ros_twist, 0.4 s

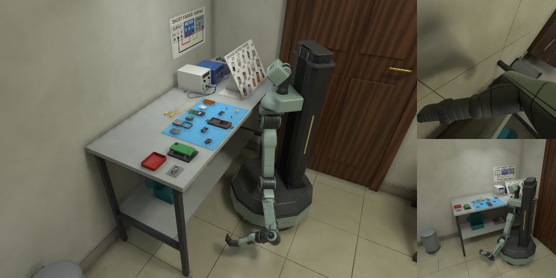R 362 327 159, 39 -90 -19, 81 43 -40, 109, tips 111 -17 112, 27 108 152, 6 115 146, -15 102 139. Base. Camera 706 1368 1668, -14 -80 -59, -98 18 -1

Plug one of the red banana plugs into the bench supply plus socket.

twist: {linear: {x: 0.006, y: -0.003, z: -0.011}, angular: {x: 0.12, y: -0.06, z: -0.07}}
gripper: {position: 0.113}
thumb: {thumb_x: 0.020, thumb_y: 0.009, thumb_z: -0.019}
index: {index_x: 0.000, index_y: 0.013, index_z: 0.000}
middle: {middle_x: 0.000, middle_y: 0.014, middle_z: 0.004}
ring: {ring_x: 0.000, ring_y: 0.014, ring_z: 0.007}
cmd_vel: {linear: {x: 0.000, y: 0.000}, angular: {z: 0.000}}
